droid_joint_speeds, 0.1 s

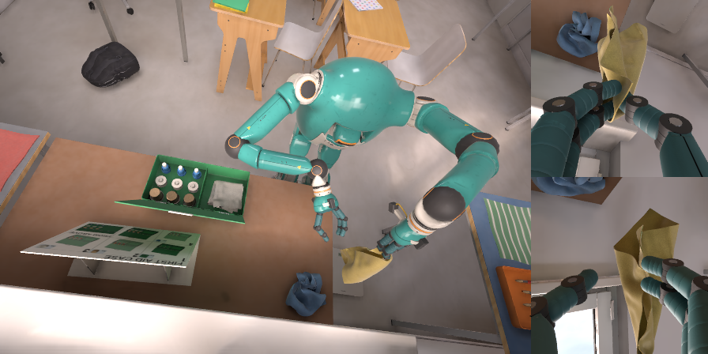R joints 70 55 -44 130 22 -65 -34, 566 -51 232, 79 44 -43, -49 87 -1, 42, tips 0 -30 145, 12 29 147, -12 29 146. L joints 146 34 -98 53 -70 91 157, 635 38 395, 25 10 -96, -35 94 1, 0, tips 0 4 147, 12 -6 147, -12 -5 148. Torso joints 392. Base. Camera 799 -416 1028, -45 11 -89, -12 98 18

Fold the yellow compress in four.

[-0.08, -0.14, -0.06, -0.17, -0.21, 0.06, 0.05, 0.67, 0.000, 0.000, 0.000, 0.000, 0.000, 0.000, 0.000, 0.000, 0.000, 0.00, 0.00, 0.00, -0.01, 0.00, 0.00, 0.00, 1.00, 0.000, 0.000, 0.000, 0.000, 0.000, 0.000, 0.000, 0.000, 0.000, 0.000, 0.000, 0.000, 0.00]
